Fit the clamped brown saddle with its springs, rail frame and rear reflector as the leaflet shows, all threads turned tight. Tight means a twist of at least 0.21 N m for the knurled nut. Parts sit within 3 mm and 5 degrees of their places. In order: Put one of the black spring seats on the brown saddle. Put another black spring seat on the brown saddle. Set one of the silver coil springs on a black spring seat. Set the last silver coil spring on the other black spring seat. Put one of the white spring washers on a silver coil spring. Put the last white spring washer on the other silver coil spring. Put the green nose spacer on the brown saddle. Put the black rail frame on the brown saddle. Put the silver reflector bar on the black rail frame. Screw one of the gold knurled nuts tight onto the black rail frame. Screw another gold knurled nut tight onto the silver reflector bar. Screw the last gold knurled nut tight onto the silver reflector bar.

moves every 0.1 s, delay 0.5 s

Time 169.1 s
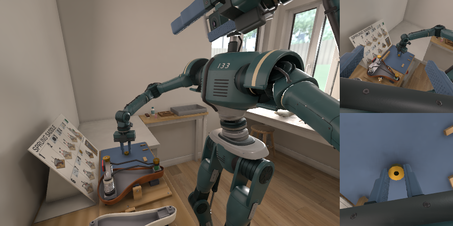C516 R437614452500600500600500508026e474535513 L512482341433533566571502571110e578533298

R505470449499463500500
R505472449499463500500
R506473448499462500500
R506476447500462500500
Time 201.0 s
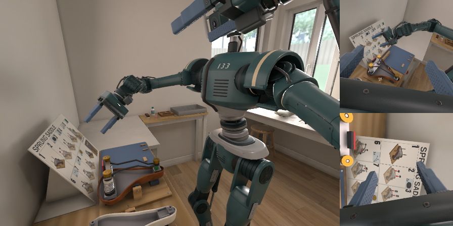C516 R430550387441564451461424448070e463524489 L512482341433533566571502571110e578533297

hold
hold
hold
hold
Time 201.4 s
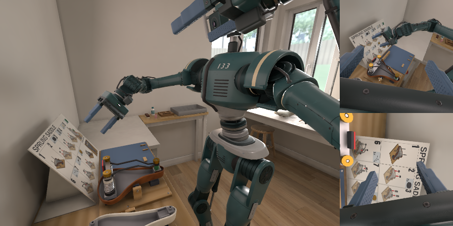C516 R430550387441564451461424448070e463524488 L512482341433533566571502571110e578533297

hold
hold
hold
hold
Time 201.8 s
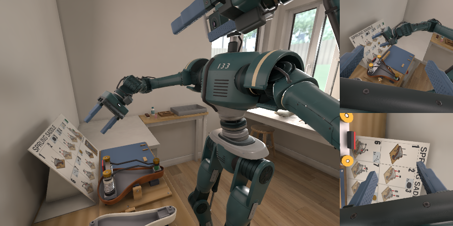C516 R430550387441564451461424448070e463524488 L512482341433533566571502571110e578533297

done
